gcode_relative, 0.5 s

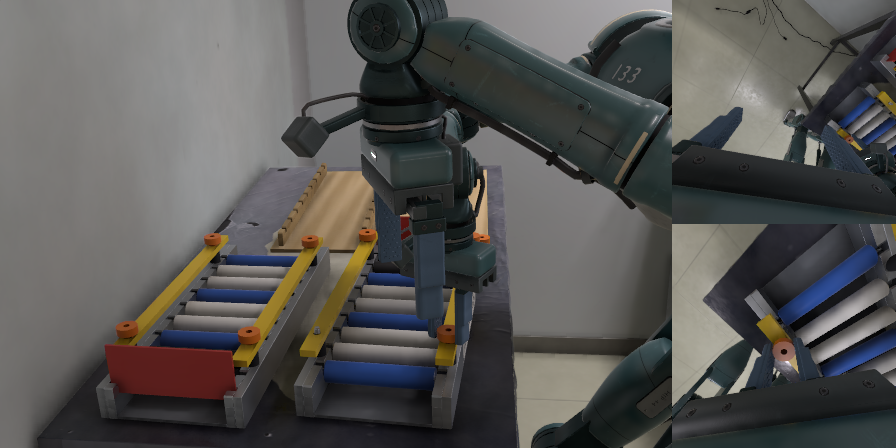R 336 157 97, 0 0 -100, 89 -46 0, 28. L 355 459 310, -1 0 -100, 35 -93 0, 110. Base. Camera 294 1087 590, 18 -92 -35, -98 -17 -6

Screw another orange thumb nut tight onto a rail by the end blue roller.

T1 G91 G1 X0.0 Y0.0 Z0.0 A-0.1 B0.0 C-36.9 S18.1
